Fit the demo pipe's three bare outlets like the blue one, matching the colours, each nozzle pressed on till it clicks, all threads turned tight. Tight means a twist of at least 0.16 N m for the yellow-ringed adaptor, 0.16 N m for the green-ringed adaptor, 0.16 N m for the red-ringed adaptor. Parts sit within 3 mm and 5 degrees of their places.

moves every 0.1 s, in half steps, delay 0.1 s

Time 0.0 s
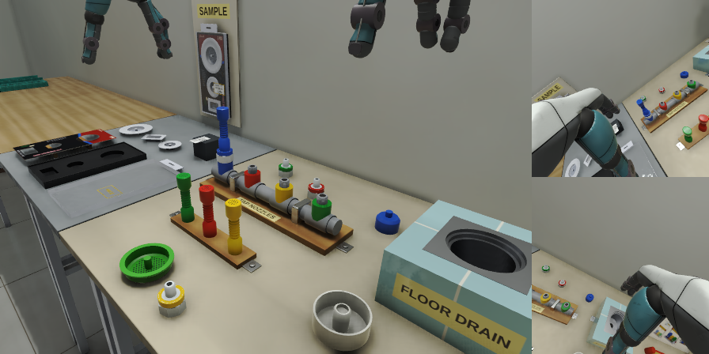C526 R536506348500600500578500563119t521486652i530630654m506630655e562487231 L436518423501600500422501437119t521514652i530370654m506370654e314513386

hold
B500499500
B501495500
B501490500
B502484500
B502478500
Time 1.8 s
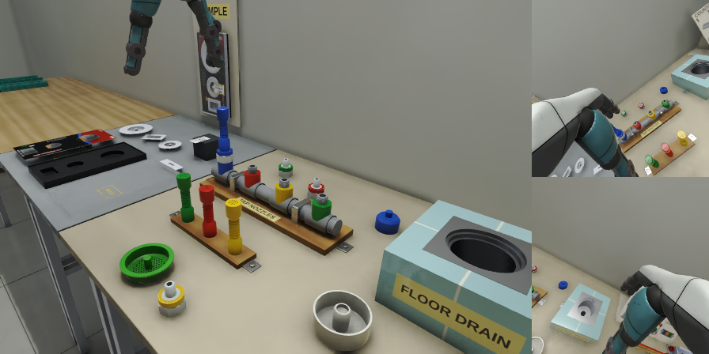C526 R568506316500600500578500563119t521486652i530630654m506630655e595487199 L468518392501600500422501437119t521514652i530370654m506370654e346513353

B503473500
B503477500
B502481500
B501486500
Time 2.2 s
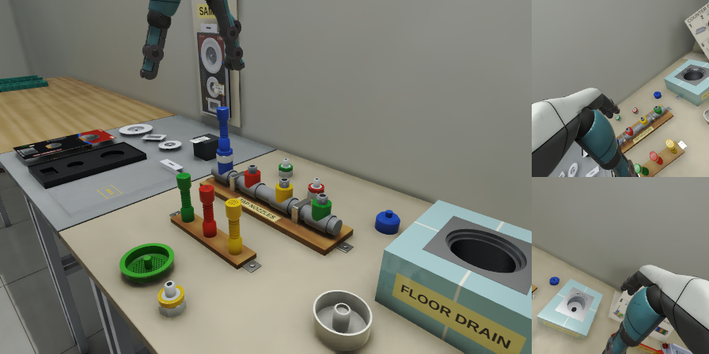C526 R575506309500600500578500563119t521486652i530630654m506630655e602487192 L475518385501600500422501437119t521514652i530370654m506370654e353512347

B501492500
hold
hold
hold
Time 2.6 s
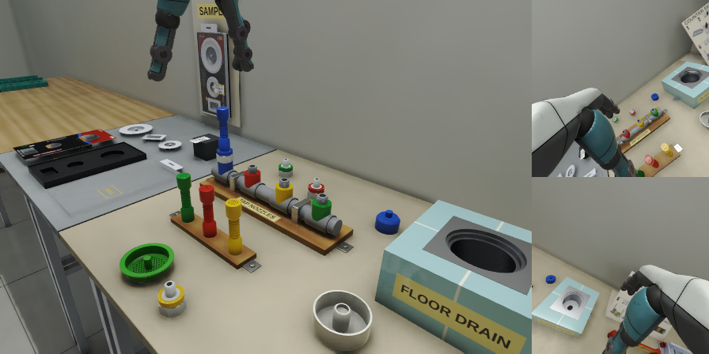C526 R577506307500600500578500563119t521486652i530630654m506630655e604487190 L477518383501600500422501437119t521514652i530370654m506370654e355512345

hold
hold
hold
hold
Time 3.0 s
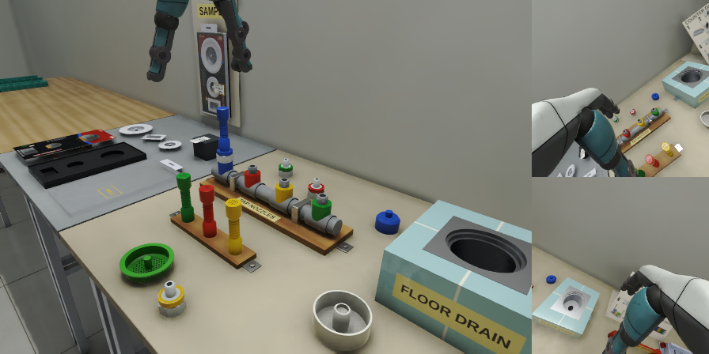C526 R577506307500600500578500563119t521486652i530630654m506630655e604487190 L477518383501600500422501437119t521514652i530370654m506370654e355513345

Li502500500m501500500
Li503500500m502500500
Li503500500m503500500
hold
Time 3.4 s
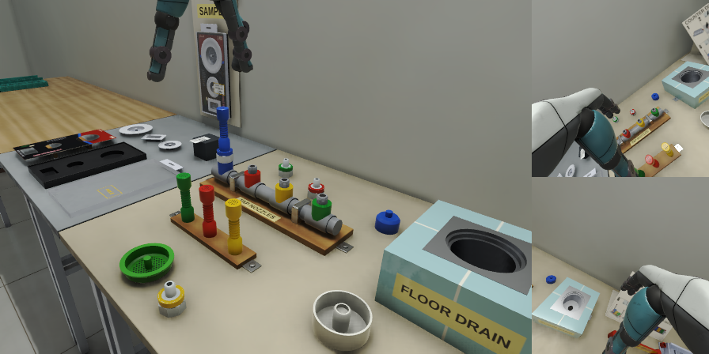C526 R577506307500600500578500563119t521486652i530630654m506630655e604487190 L477518383501600500422501437119t521514652i532371654m507370654e355513345

hold
hold
hold
L498508494500490500500t500499500i500504501m500501500
L498514486500480500500t500496501i500507501m500505500
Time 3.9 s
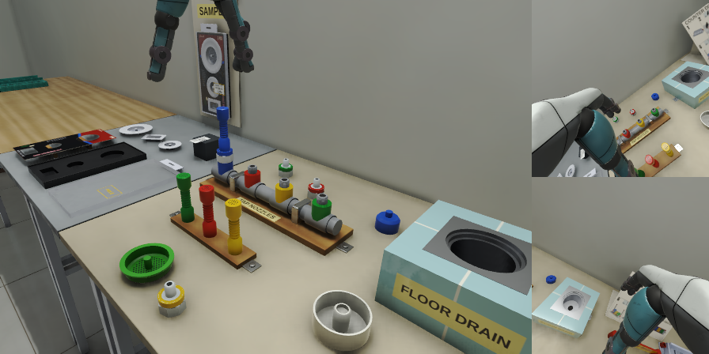C526 R577506307500600500578500563119t521486652i530630654m506630655e604487190 L477518383501600500423501437119t521514652i533371654m509370654e355513345

L495524478500468500500t500493501i500510501m500508500
L495528474500462500500t500491501i501510500m500510500
L493536468500458500500t500489501i501510500m500510500
L493538464500458500500t500489500i500510500m500511500
